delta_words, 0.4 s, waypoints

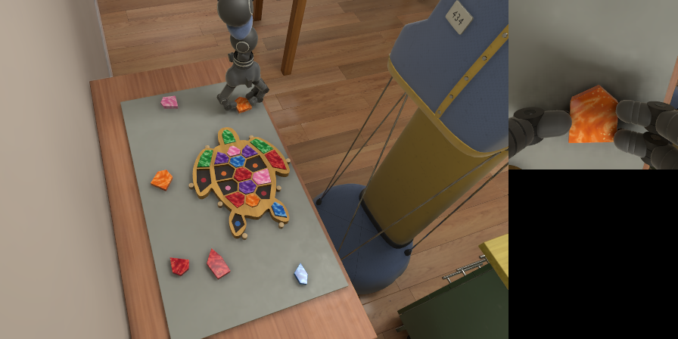R 30 927 848, 3 100 1, 90 -3 44, 40, tips 0 -32 159, 15 30 160, -15 31 160. Camera 1813, 6 84 53, 100 -8 0

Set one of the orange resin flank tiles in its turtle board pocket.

R right 7 up 33 near 36 ccw 13 close 15t500505498i500497499m500497499
